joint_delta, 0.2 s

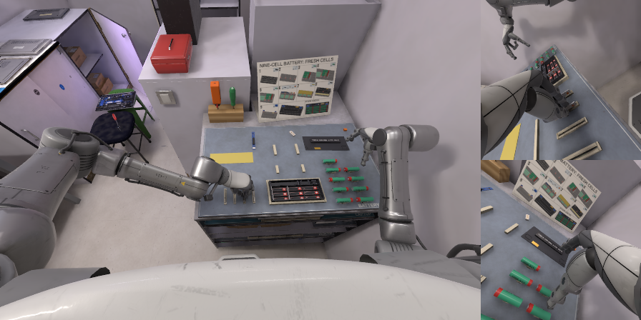R joints 5 26 15 110 29 -83 -3, 545 -494 146, 0 0 -100, 100 0 0, 104, tips 9 -10 133, 26 112 135, 7 113 135, -11 43 72. L joints 57 37 -107 108 25 -16 28, 423 -32 36, 0 -13 -99, 0 99 -13, 0, tips 17 -41 135, 26 -56 136, 7 -57 136, -11 -44 71. Torso joints 914. Base. Camera 125 -5 750, 55 -2 -84, -4 -100 0

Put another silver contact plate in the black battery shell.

Rt500500500r500500500 L500500500500500500500501t501490496i498506497m500503497r500500497
